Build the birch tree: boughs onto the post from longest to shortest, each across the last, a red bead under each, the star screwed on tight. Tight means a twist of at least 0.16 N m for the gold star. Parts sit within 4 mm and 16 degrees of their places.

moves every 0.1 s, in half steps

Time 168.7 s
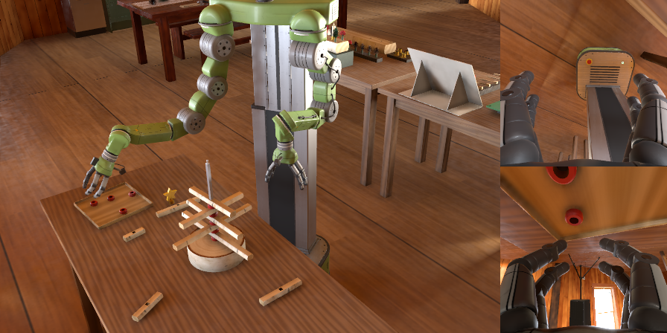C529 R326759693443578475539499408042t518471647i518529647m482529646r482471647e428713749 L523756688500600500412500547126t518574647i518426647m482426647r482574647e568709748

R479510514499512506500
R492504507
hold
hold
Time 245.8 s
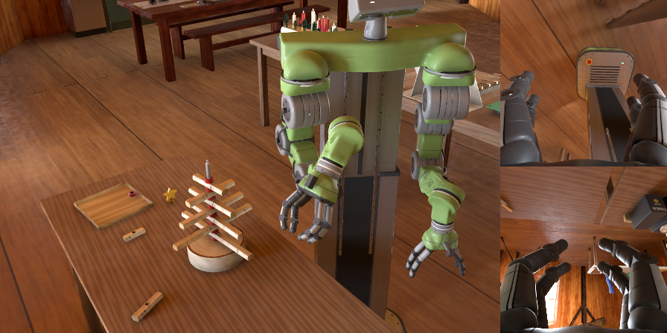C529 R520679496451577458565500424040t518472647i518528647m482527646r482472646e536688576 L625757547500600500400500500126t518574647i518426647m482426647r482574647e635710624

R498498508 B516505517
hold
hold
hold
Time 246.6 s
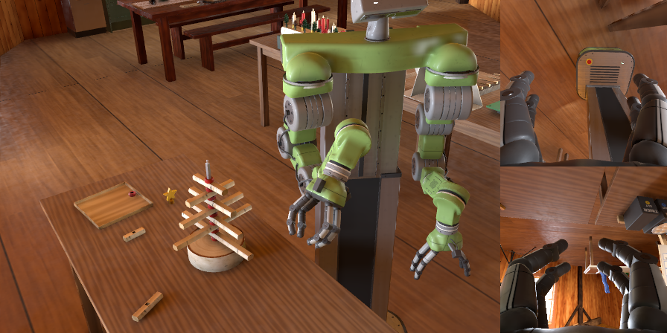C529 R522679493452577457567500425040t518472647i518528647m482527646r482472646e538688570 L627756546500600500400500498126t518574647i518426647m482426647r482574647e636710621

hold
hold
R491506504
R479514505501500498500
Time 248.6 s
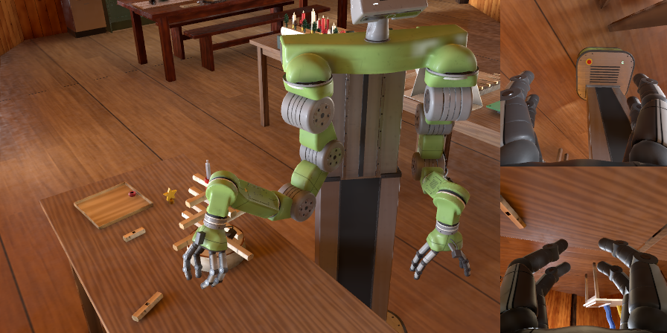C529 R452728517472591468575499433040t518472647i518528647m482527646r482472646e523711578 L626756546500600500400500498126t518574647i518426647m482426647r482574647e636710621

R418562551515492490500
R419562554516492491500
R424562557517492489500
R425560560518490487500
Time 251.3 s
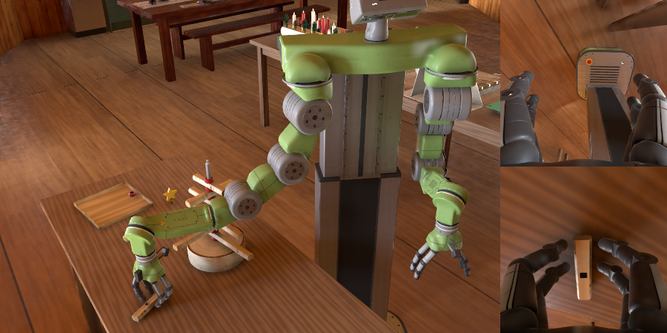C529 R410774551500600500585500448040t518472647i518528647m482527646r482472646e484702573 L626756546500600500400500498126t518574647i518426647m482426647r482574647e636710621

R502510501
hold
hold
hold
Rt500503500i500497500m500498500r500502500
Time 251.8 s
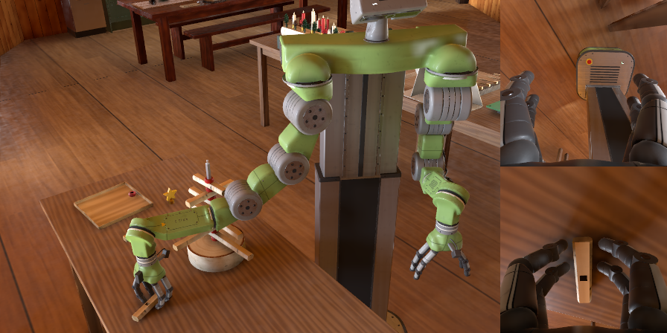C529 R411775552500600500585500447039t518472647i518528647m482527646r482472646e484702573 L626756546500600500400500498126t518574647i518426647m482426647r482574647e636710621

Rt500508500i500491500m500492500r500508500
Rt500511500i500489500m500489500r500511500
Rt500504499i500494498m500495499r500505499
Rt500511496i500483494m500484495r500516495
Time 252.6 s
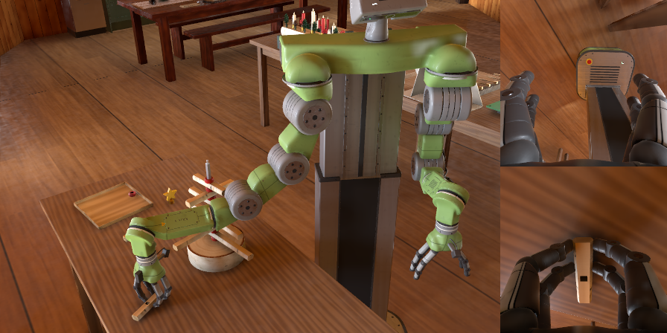C529 R411774552500600500585500448020t518482646i518518645m482517645r482482645e484702573 L626756546500600500400500498126t518574647i518426647m482426647r482574647e636710621

R507454488500486500500
R513438475500472500500m500469484
R524432456500452500500
R529432441500434500500
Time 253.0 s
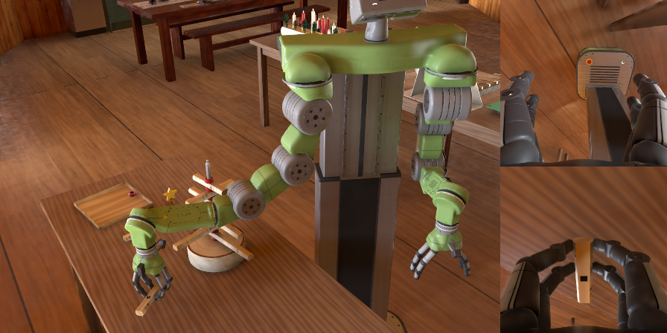C529 R414762545499600500595500470020t518482646i518518645m482518645r482482645e486701571 L626756546500600500400500498126t518574647i518426647m482426647r482574647e636710621

R532434431501424498500
R533434429501424498500
R535434430501424498500
R534434432500424500500
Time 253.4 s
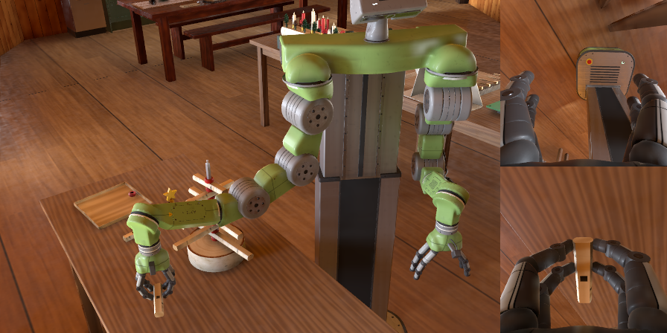C529 R420748531499600500597500524019t518482646i518518645m482518645r482482645e489696566 L626756546500600500400500498126t518574647i518426647m482426647r482574647e636710621

R534434432498424499500
R534434432499424497500
R533434434501424498500
R533434434500424500500
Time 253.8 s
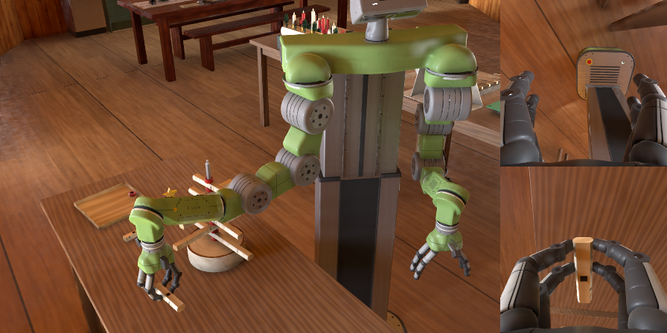C529 R427735516500600500570500571019t518482646i518518645m482518645r482482645e490688559 L626756546500600500400500498126t518574647i518426647m482426647r482574647e636710621

R533434434498424499500
R533432434498426499500
R533432434500426500500
R533434434500424500500
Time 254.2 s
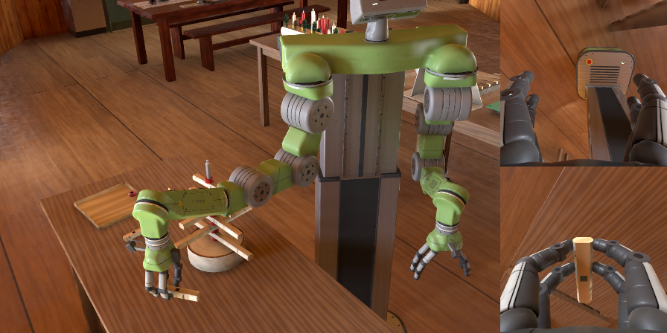C529 R434722502499600500524500597019t518482646i518518645m482518645r482482645e491678552 L626756546500600500400500498126t518574647i518426647m482426647r482574647e636710621

R534434432500424500500
R534434432498424499500
R533432434498424499500
R534434437498426499500
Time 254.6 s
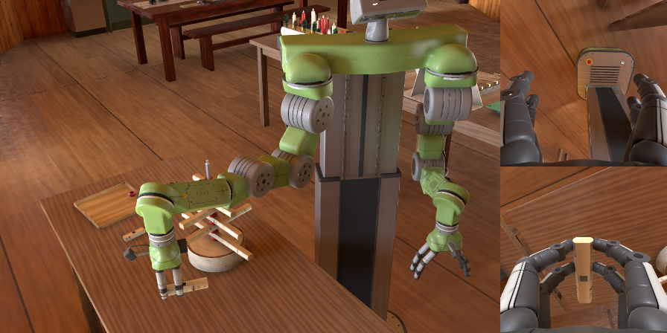C529 R440709488500600500469500595019t518482646i518518645m482518645r482482645e491665544 L626756546500600500400500498126t518574647i518426647m482426647r482574647e636710621

R531440442500432500500e503448461
R526448452500444500500e501466464
R518462467500460500500e498476474
R513476480498474499500e501484485
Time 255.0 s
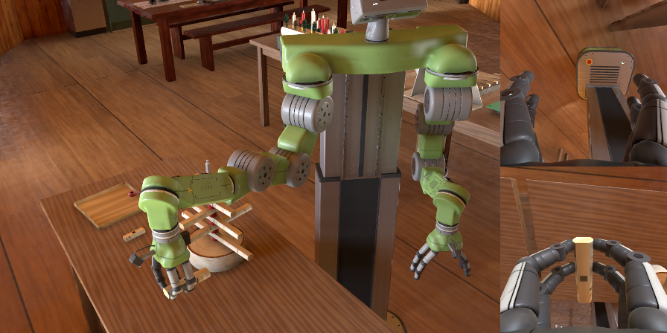C529 R445700479500600501438499578019t518482646i518518645m482518645r482482645e492657537 L626756546500600500400500498126t518574647i518426647m482426647r482574647e636710621

R506488492
hold
hold
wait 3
R503496504
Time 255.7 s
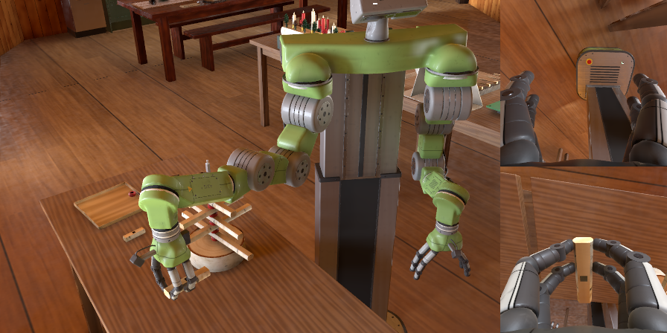C529 R445699478500600500435500576019t518482646i518518645m482518645r482482645e492656536 L626756546500600500400500498126t518574647i518426647m482426647r482574647e636710621

hold
Ri500469485
hold
hold
B499499500
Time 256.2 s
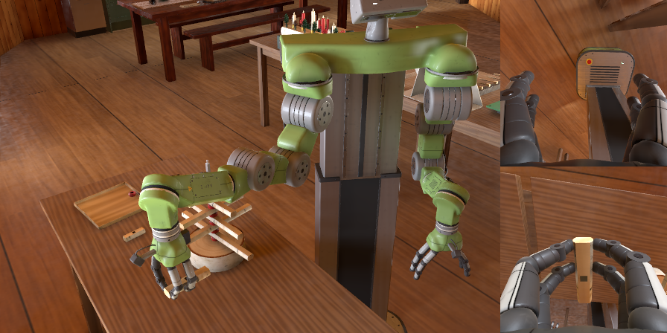C529 R445699478500600500436500576020t518482646i518518645m482518645r482482645e492656536 L626756546500600500400500498126t518574647i518426647m482426647r482574647e636710621

B495498500
B489496500
B482493500
B476491500
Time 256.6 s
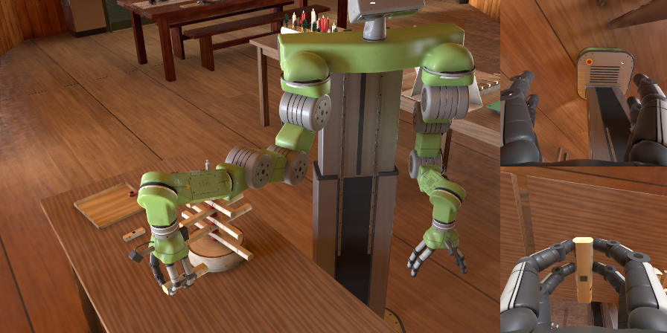C529 R443699482500600500436500576020t518482646i518518645m482518645r482482645e490656540 L624757551500600500400500498126t518574647i518426647m482426647r482574647e634710625

B469489501
B464486501
B459484501
B454482500
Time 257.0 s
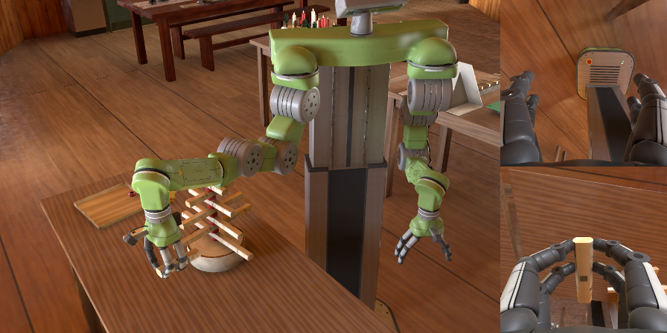C529 R437699498500600500435500576020t518482646i518518645m482518645r482482645e485656554 L618756567500600500400500498126t518574647i518426647m482426647r482574647e628710640

B449481500
B445479500
B441478501
B437476501
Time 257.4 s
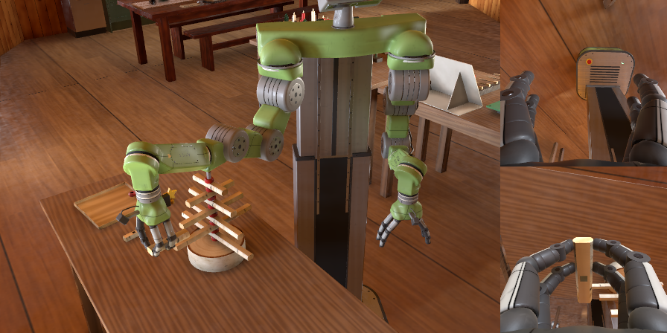C529 R428699521500600500435500576020t518482646i518518645m482518645r482482645e476656576 L609756590500600500400500497126t518574647i518426647m482426647r482574647e619710662

B434475501
B432474501
B431473501
B429473501
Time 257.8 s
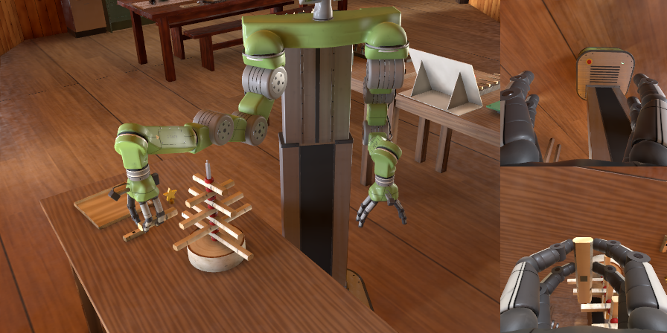C529 R416699548500600500435500576020t518482646i518518645m482518645r482482645e464656603 L597756618500600500400500497126t518574647i518426647m482426647r482574647e608710689

B428473500
B428473500
B428472501
B429472501
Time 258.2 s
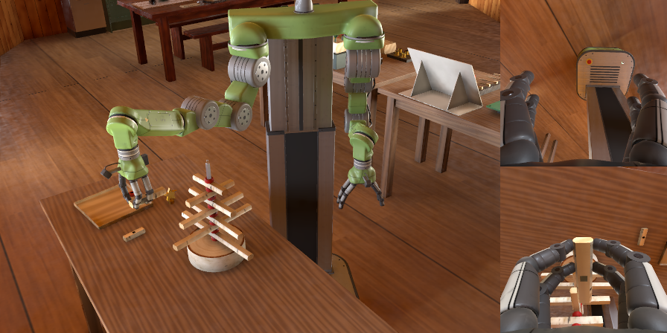C529 R405699578500600500435500576020t518482646i518518645m482518645r482482645e452656632 L585756647500600500400500497126t518574647i518426647m482426647r482574647e596710719

B430473501
B433474501
B435475501
B438477501
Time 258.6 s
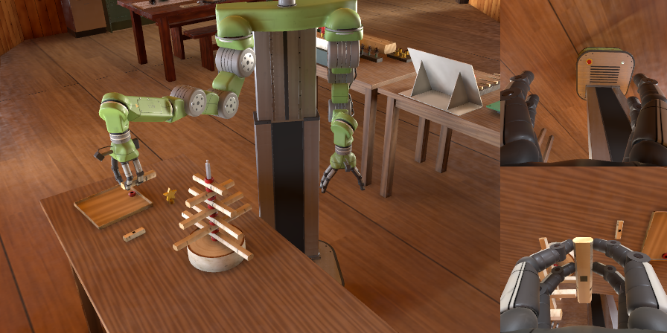C529 R393699605500600500435500576020t518482646i518518645m482518645r482482645e441656660 L574756675500600500400500497126t518574647i518426647m482426647r482574647e584710746

B441478500
B445479500
B450481500
B455483501
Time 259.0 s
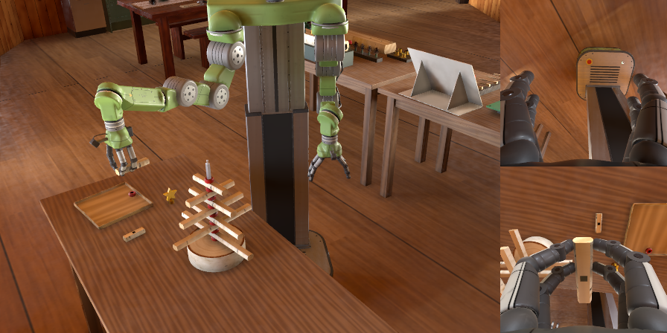C529 R384699627501600500435500576020t518482646i518518645m482518645r482482645e431656682 L565756697500600500400500497126t518574647i518426647m482426647r482574647e574710769

B459484501
B465486501
B470489500
B477491500
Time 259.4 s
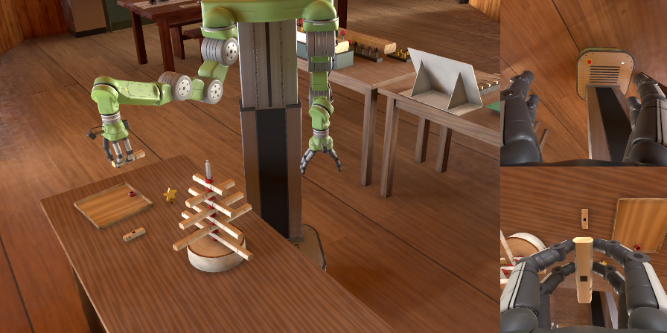C529 R378699640501600500435500576020t518482646i518518645m482518645r482482645e425656697 L559756711500600500400500497126t518574647i518426647m482426647r482574647e568710784

B482493500
B489496500
hold
hold
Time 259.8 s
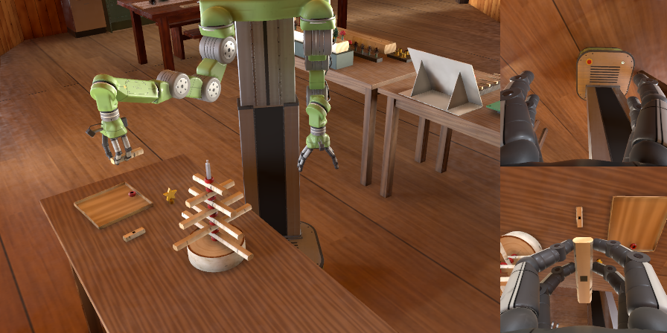C529 R377699644500600500435500576020t518482646i518518645m482518645r482482645e423656702 L557756715500600500400500497126t518574647i518426647m482426647r482574647e566710789

hold
R510496494
R518490492
R537482477
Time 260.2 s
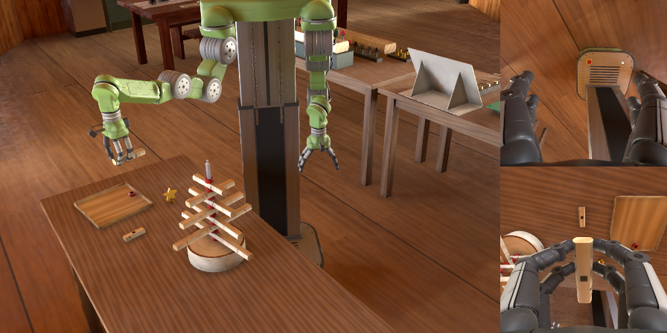C529 R379698642500600500435500576020t518482646i518518645m482518645r482482645e424655702 L557756714500600500400500496126t518574647i518426647m482426647r482574647e566710789

R558476461
R577472441
R589470432500502500500
R591468428
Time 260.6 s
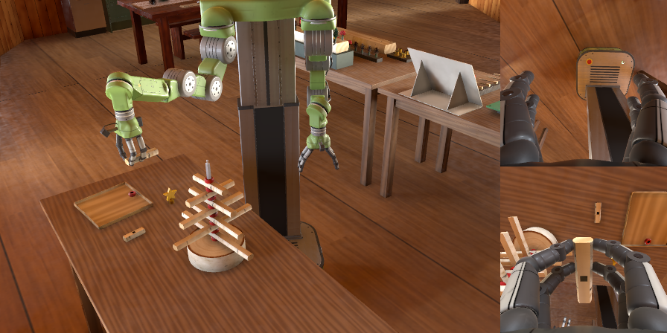C529 R395692629500600500435500576020t518482646i518518645m482518645r482482645e430652695 L558756714500600500400500496126t518574647i518426647m482426647r482574647e566710789

R591468431
R591468433
R589468432
R589466432
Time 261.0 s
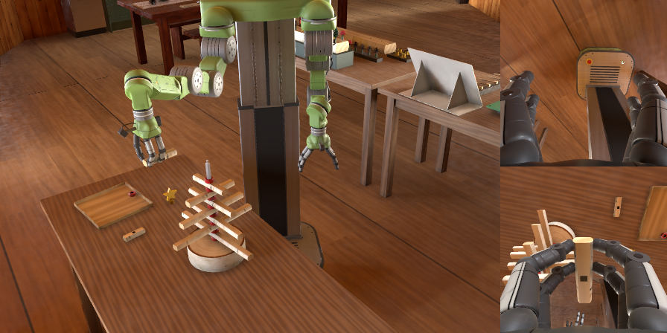C529 R413686614500600501435500576020t518482646i518518645m482518645r482482645e437646685 L558756714500600500400500497126t518574647i518426647m482426647r482574647e566710789

R589466432
R581470437
R570474447
R549482463
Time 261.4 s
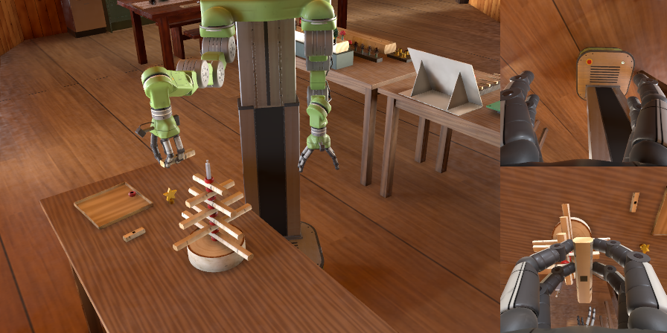C529 R429681602500600501435499576020t518482646i518518645m482518645r482482645e445637675 L558756714500600500400500497126t518574647i518426647m482426647r482574647e566710789

R529488479
R511494492
R503496499
hold
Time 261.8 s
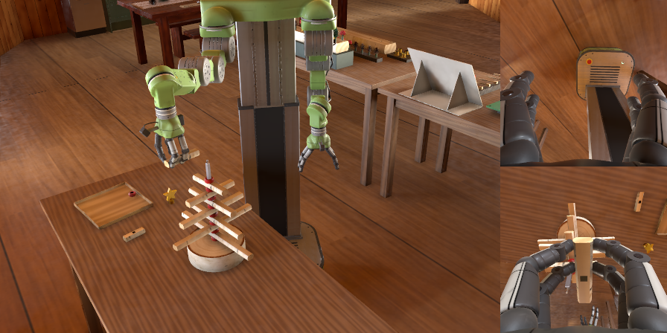C529 R431680600500600500435500576020t518482646i518518645m482518645r482482645e447635673 L558756714500600500400500497126t518574647i518426647m482426647r482574647e566710789

hold
hold
Ri500470486m500468483r500532483
R502498505
R501498507
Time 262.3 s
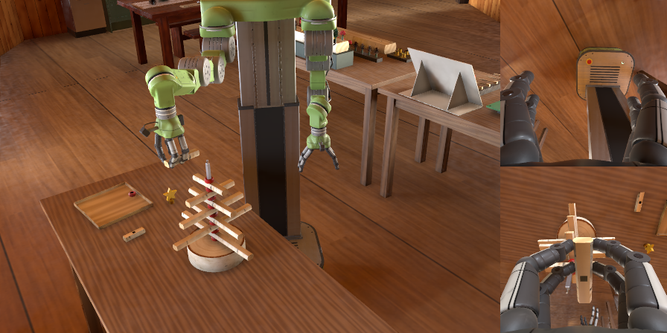C529 R431680600500600500435500576020t518482646i518518646m482518645r482482645e447635673 L558756714500600500400500496126t518574647i518426647m482426647r482574647e566710789

hold
hold
hold
R511498506
R523498508
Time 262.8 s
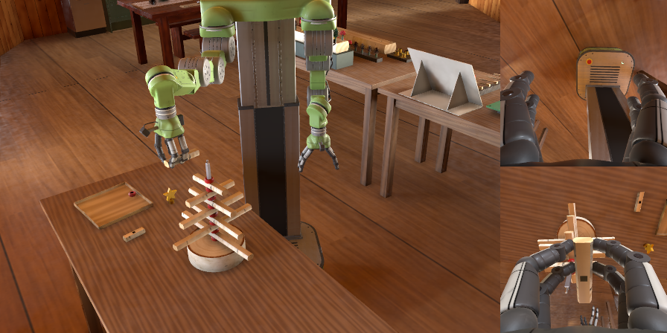C529 R432680600500600500435500576020t518482646i518518646m482518645r482482645e447636674 L558756714500600500400500497126t518574647i518426647m482426647r482574647e566710789

R542498511
R559498513
R571500515
R571502515
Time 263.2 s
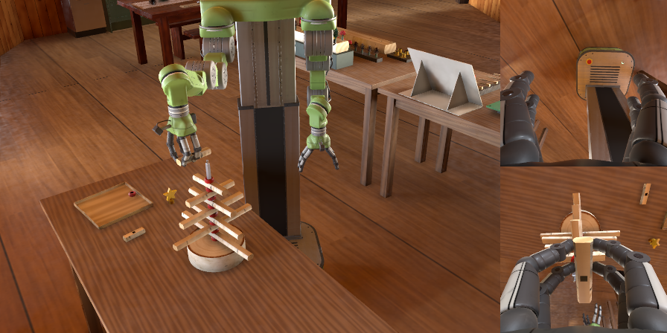C529 R442680602500600500435501576020t518482646i518518646m482518645r482482645e453639676 L558756714500600500400500496126t518574647i518426647m482426647r482574647e566710789

R552506512
R532512508
R512520507
R504526505
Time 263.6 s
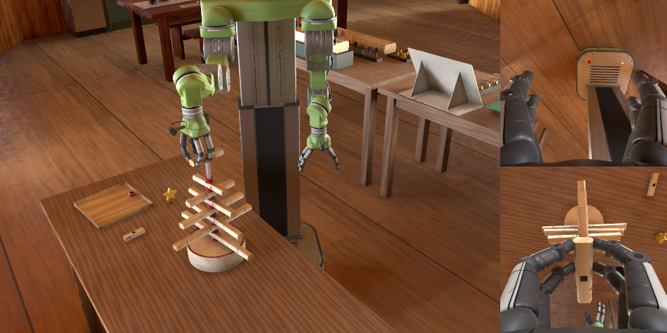C529 R450683603500600500435500576020t518482646i518518646m482518645r482482645e457643677 L558756714500600500400500497126t518574647i518426647m482426647r482574647e566710789

R498524504
R499516502
R501510503
hold
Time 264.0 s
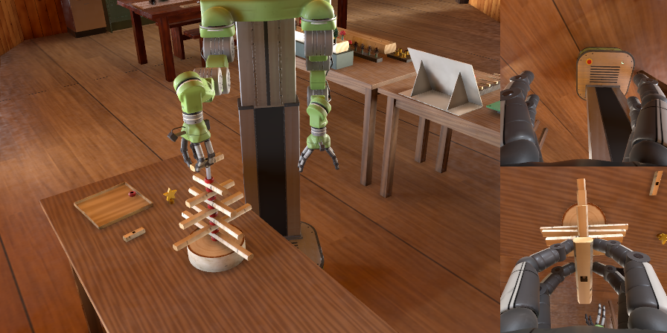C529 R450687603500600500435500576020t518482646i518518646m482518645r482482645e457646677 L558756714500600500400500496126t518574647i518426647m482426647r482574647e566710789

hold
hold
R500508504
R500522504
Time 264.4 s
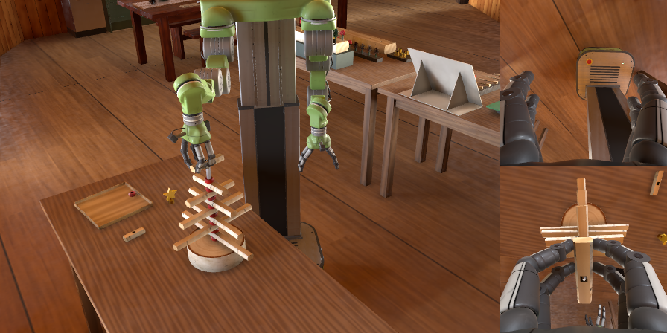C529 R450689603500600500435500576020t518482646i518518646m482518645r482482645e457647677 L558756714500600500400500496126t518574647i518426647m482426647r482574647e566710789

R501542503
R501550503
R501544503
R501528503
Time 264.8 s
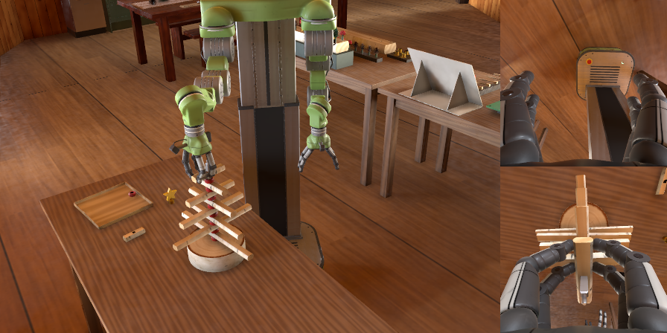C529 R450698603500600500435500576020t518482646i518518646m482518645r482482645e457654678 L558756714500600500400500497126t518574647i518426647m482426647r482574647e566710789

R501514503
hold
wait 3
Rt500517493i500477491m500475489r500525489
Rt500506498i500492498m500491497r500509497
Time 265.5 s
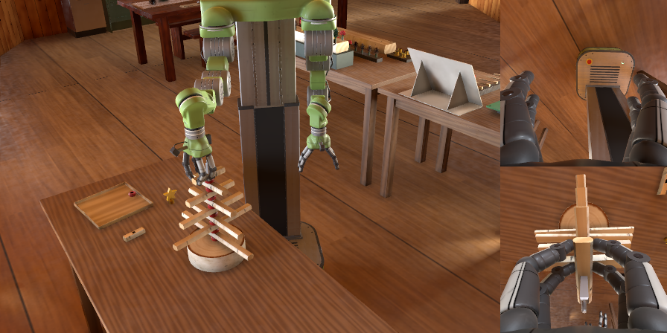C529 R450699603500600500435500576020t518482646i518518646m482518645r482482645e457656678 L558756714500600500400500497126t518574647i518426647m482426647r482574647e566710789

Rt500499500i500501500m500501500r500499500
Rt500499500r500499500
Rt500498500i500501500m500501500r500499500
Rt500498500i500501500m500501500r500498500
Rt500495500i500505500m500504500r500495500
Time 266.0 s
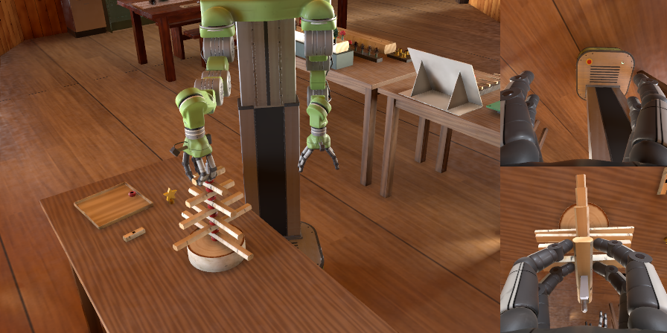C529 R450699603500600500435500576026t518479646i518521646m482521646r482479646e457656678 L558756714500600500400500496126t518574647i518426647m482426647r482574647e566710789

Rt500495500i500506500m500506500r500494500
hold
Rr500498501
Rm500501501
R499488502
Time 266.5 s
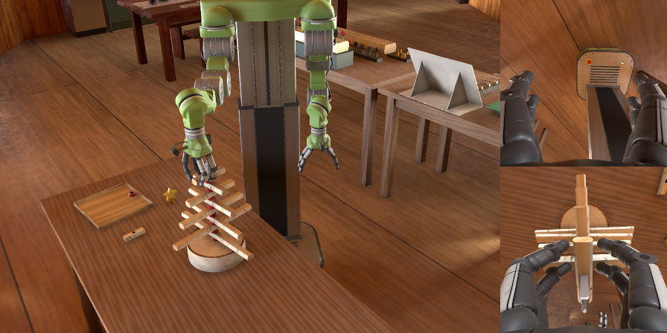C529 R450699603500600500435500576036t518474646i518526646m482526646r482474646e457656678 L558756714500600500400500496126t518574647i518426647m482426647r482574647e566710789

R496474500
R484454491500502500500
R467444489501506498500
R437452507503528495500
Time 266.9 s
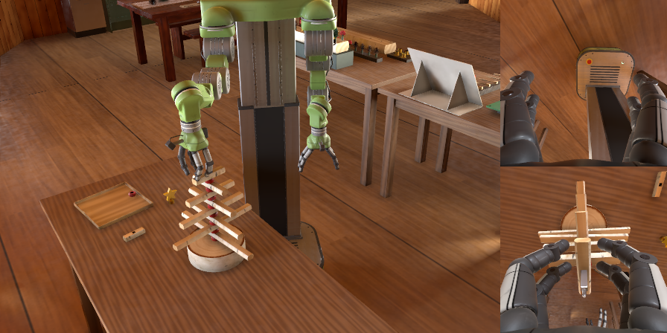C529 R447691601501600500437500577036t518474646i518526646m482526647r482474647e455648675 L558756714500600500400500496126t518574647i518426647m482426647r482574647e566710789

R410472533505552491500
R397488552506568489500
R400494560505570487500
R406504565505572487500
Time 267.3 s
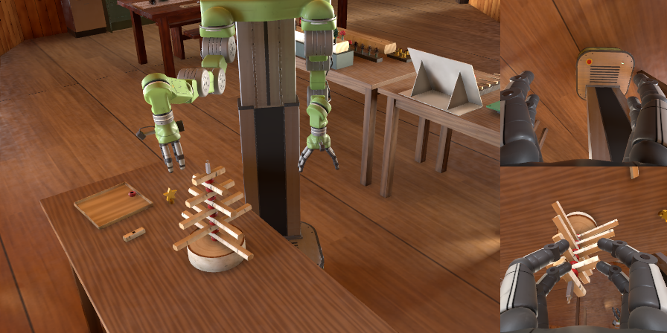C529 R428688609509600501474501597036t518474646i518526646m482526647r482474647e443647680 L558756714500600500400500496126t518574647i518426647m482426647r482574647e566710789

R414514567503572486500e446526550
R423524572500572487500e455534562
R430532576500572487500e463542569
R437540580498570487500e471554575
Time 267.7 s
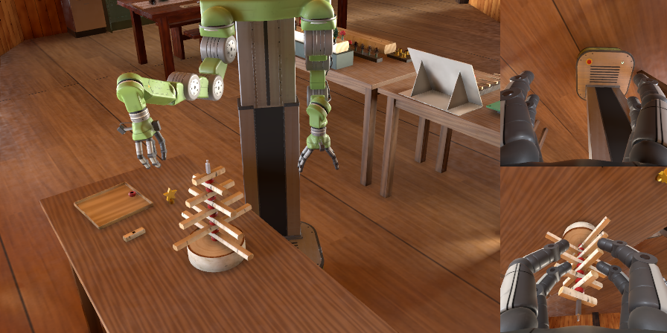C529 R411692623518598494526501597036t518474646i518526646m482526647r482474647e433655693 L558756714500600500400500496126t518574647i518426647m482426647r482574647e566710789

R442548582496570486500e479572577 Le499500497
R448558583495572488500
R455564585493572487500
R457568588492570489500
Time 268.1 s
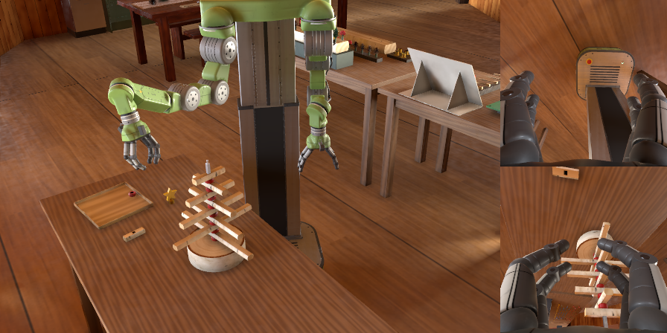C529 R400703640520596479570501571036t518474646i518526646m482526647r482474647e430673709 L557756714500600500400500496126t518574647i518426647m482426647r482574647e566710789

R457568588491570491500
R458566586489570494500
R458566586487570495500
R458566586487572495500
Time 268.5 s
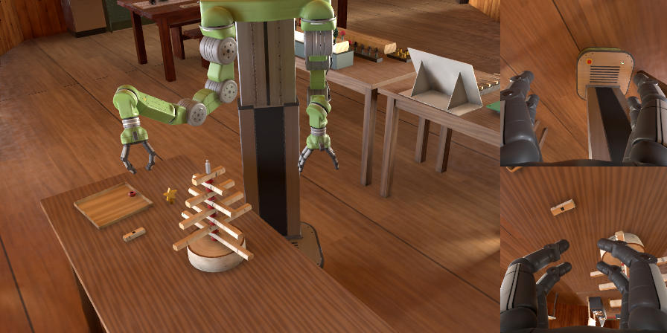C529 R390717657510592463596501528036t518474646i518526646m482526647r482474647e434696726 L558756714500600500400500496126t518574647i518426647m482426647r482574647e566710789

R461566586488572498500
R461566586488572501500
R459566585487570502500
R457566584487572502500
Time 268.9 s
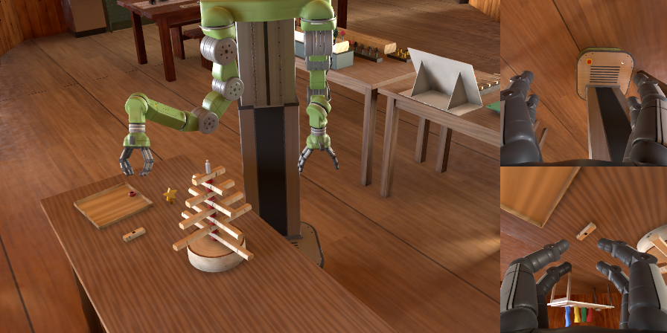C529 R381731674489588454597500477036t518474646i518526646m482526647r482474647e445711741 L558756714500600500400500496126t518574647i518426647m482426647r482574647e566710789

R460566583488572505500
R461566581489572508500
R458566582490572510500
R456566581492572511500
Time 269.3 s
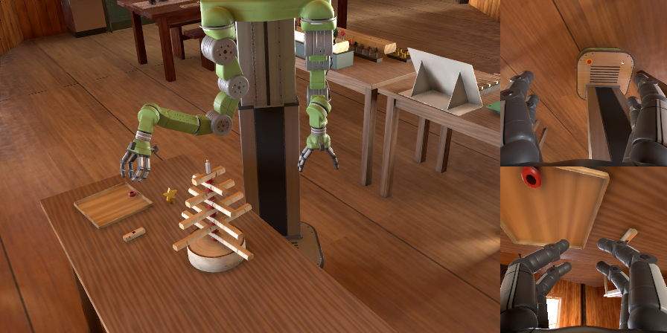C529 R371745691463583459574500433036t518474646i518526646m482526647r482474647e458718751 L558756714500600500400500496126t518574647i518426647m482426647r482574647e566710789

R457566579493572512500
R462560570493566512500
R468550560496556512500
R477536542498540508500
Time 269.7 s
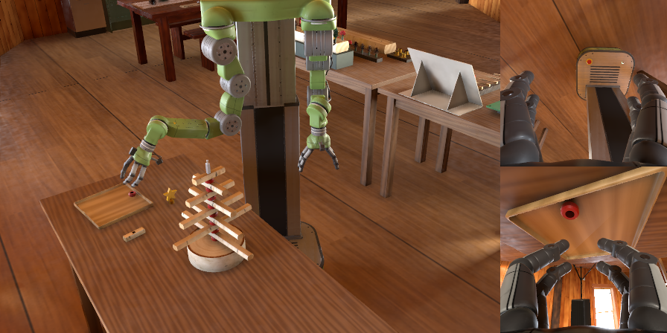C529 R363757707442578477536499407036t518474646i518526646m482526647r482474647e467720755 L558756714500600500400500496126t518574647i518426647m482426647r482574647e566710789

R486522526501524507500
R493510512502512505500
hold
hold
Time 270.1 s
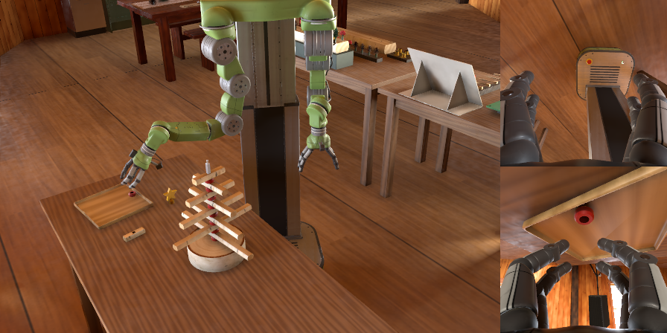C529 R360760710437576484525500403036t518474646i518526646m482526647r482474647e468721756 L558756714500600500400500496126t518574647i518426647m482426647r482574647e566710789

hold
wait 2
R498500499
hold
R501500498
